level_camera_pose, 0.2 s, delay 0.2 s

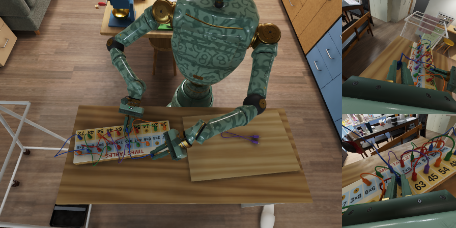R -174 894 371, -21 46 -86, -97 0 23, 13. L -31 770 215, -82 50 -28, -33 0 95, 13. Base. Camera 1849, 4 89 46, 100 -4 0
R456724343479546414403500523013 L492693304418550472467500595013 B500500500

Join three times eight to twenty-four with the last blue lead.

R456725343480545413403501523000 L492693304418550472467500595000
